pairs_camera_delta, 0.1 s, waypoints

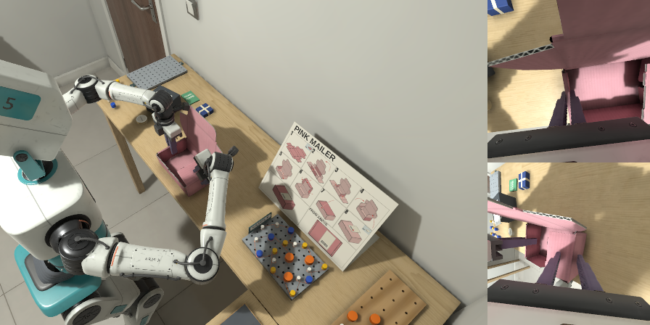R -158 48 1295, -35 18 92, 53 85 3, 41. L -283 -52 1416, -1 61 79, 63 62 -47, 8. Base. Camera 1125, 0 -62 -79

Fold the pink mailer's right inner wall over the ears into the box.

R: position x=-3 y=+2 z=+7 rotation rx=-2.9 ry=+1.8 rz=-1.4 grip=-5 | L: position x=+1 y=+1 z=-1 rotation rx=-0.6 ry=+0.4 rz=-0.3 grip=-3 | base forward=+0 left=+0 turn_left=+0.0
